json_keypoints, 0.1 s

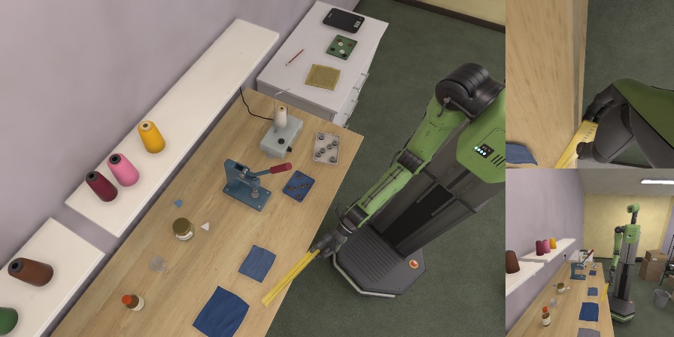R 513 -157 883, 99 -10 -4, -2 19 -98, 28, tips 15 25 124, 24 68 125, 6 68 126, -10 40 67. Camera 881 -30 2124, -29 -40 -87, -78 62 -2
{"arm": {"points": [394.0, -145.5, 886.9, 513.7, -162.0, 906.2, 512.9, -153.0, 858.9], "thumb": [15.1, 25.2, 124.2], "index": [23.7, 68.2, 125.3], "middle": [6.0, 68.4, 125.6], "ring": [-9.8, 40.2, 66.5]}}

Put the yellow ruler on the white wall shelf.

{"arm": {"points": [394.0, -145.5, 887.0, 513.7, -161.2, 901.7, 513.0, -153.8, 863.1], "thumb": [15.1, 28.8, 124.2], "index": [23.7, 63.2, 125.3], "middle": [6.0, 63.2, 125.6], "ring": [-9.8, 39.7, 65.9]}}
